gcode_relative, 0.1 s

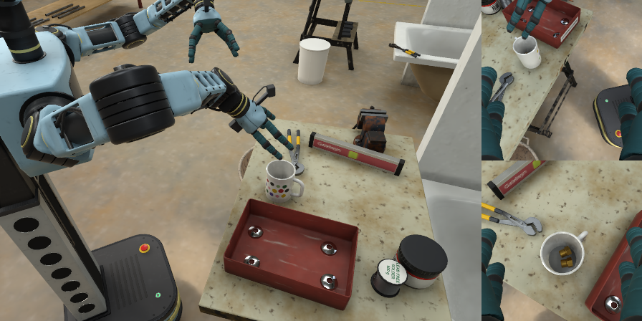R 555 -249 1017, 67 -12 -74, -18 -98 0, 112, tips 19 -66 131, 19 66 131, -19 66 131, -19 -67 131. L 504 37 1139, -14 -76 -63, -98 21 -4, 112, tips 19 66 131, 19 -66 131, -19 -66 131, -19 66 131. Camera 186 -835 1546, 31 67 -67, 91 -42 -1

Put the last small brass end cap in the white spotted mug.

M2
